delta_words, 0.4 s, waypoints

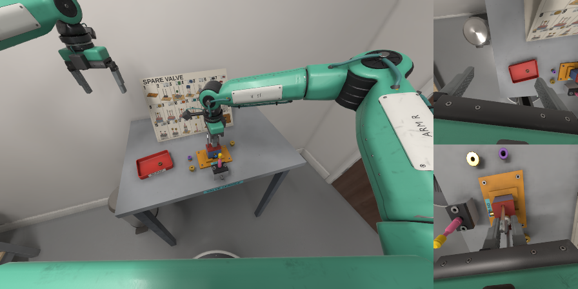R -13 429 427, 0 100 1, -31 -1 95, 19. L -384 228 483, 0 100 0, 100 0 1, 110. Camera 529, 0 72 69, 100 0 0

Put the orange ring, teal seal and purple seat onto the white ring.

R up 8 tipaway 0 open 11 L right 0
